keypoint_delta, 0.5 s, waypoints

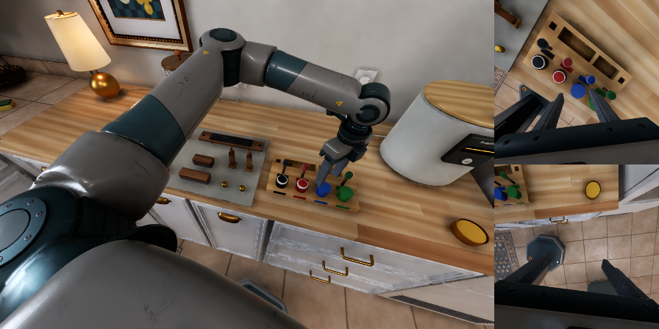R 524 278 -16, 0 100 0, 87 0 -50, 128. L 257 469 341, 0 100 0, 87 0 50, 64. Base. Head 30 50. Camera 1504, 0 77 64, 100 0 0

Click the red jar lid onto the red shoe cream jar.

R499500501500500499500499499 L312478552498500500498499500 B500500500
